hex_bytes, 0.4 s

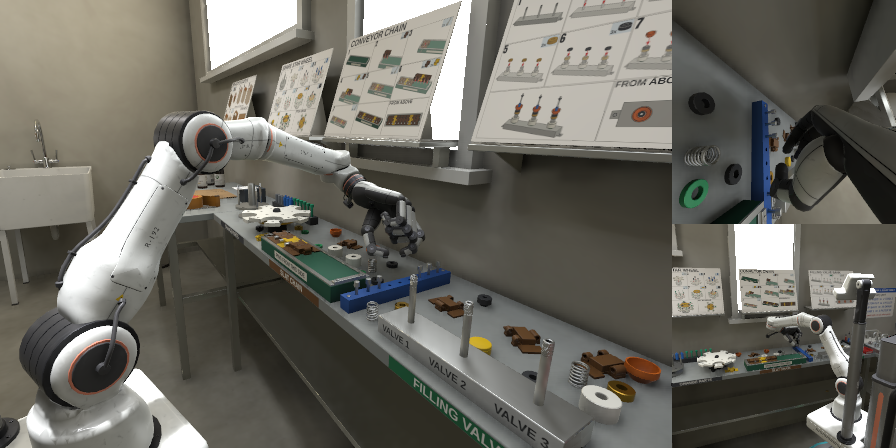R 139 284 789, 2 77 -64, 98 -15 -15, 9, tips 25 45 155, 25 88 157, 9 61 105, -14 57 94, -31 56 84. Base. Camera 364, 0 25 97, 100 -1 0

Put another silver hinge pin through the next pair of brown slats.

893A5E8808EF6B97C0F00800800800800800800800800800800800800800800800800800800
